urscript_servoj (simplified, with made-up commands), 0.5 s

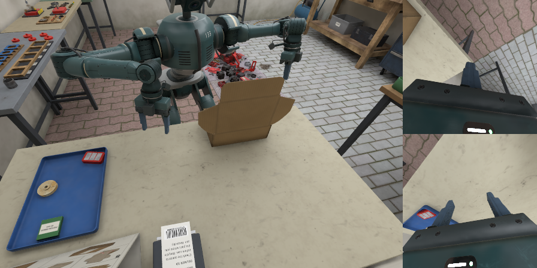R joints 117 67 -106 120 -88 93 -90, 411 -310 110, 16 -13 -98, 62 78 0, 76. L joints 94 77 -73 120 -85 101 -111, 387 338 139, 17 0 -98, -41 91 -7, 0. Torso joints 251. Base. Camera 931 -392 618, -60 32 -73, 46 89 1
right: servoj([2.0470, 1.1641, -1.8550, 2.0870, -1.5390, 1.6160, -1.5752])
right: rq_move(80)
left: servoj([1.6438, 1.3437, -1.2705, 2.1016, -1.4884, 1.7569, -1.9456])
left: rq_move(255)
set_torso([0.251])
set_base([0.000, 0.000, 0.0000])

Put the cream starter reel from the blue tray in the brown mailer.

right: servoj([2.0557, 1.3989, -1.8540, 1.8559, -1.6461, 1.6988, -1.7815])
right: rq_move(87)
left: servoj([1.6446, 1.3428, -1.2702, 2.1013, -1.4885, 1.7583, -1.9450])
left: rq_move(254)
set_base([0.000, 0.000, 0.0001])
